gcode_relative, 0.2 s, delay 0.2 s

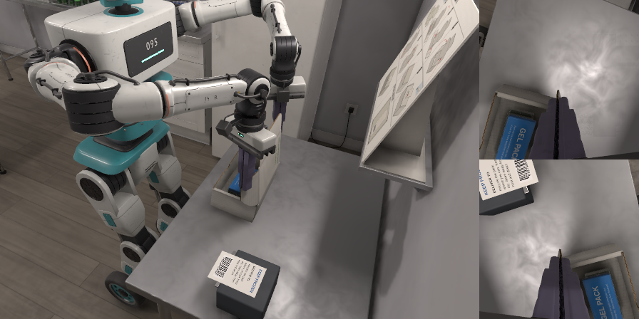R 507 -150 178, 4 -7 -100, -91 41 -7, 2. L 495 128 178, 4 8 -100, 87 49 7, 2. Base. Camera 713 -696 741, -29 71 -64, 91 42 5

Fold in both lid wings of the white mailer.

T1 G91 G1 X-14.4 Y14.8 Z-5.1 A4.3 B-3.3 C-21.2 S0.0
T2 G91 G1 X-12.5 Y-15.7 Z-6.2 A-3.9 B-4.2 C20.7 S0.0
